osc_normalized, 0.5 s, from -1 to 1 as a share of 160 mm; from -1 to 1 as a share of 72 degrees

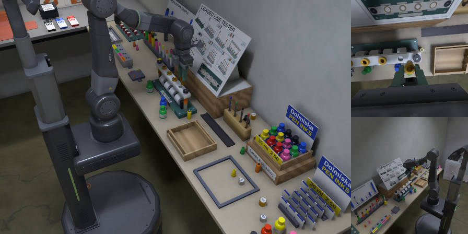R 437 -21 211, 1 -1 -100, 1 -100 1, 25. Base. Camera -170 -1174 1088, 33 68 -65, 89 -45 -1

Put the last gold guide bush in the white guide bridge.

[0.029, 0.161, -0.161, -0.003, 0.001, -0.008, 0.66, 0.000, 0.000, 0.000]
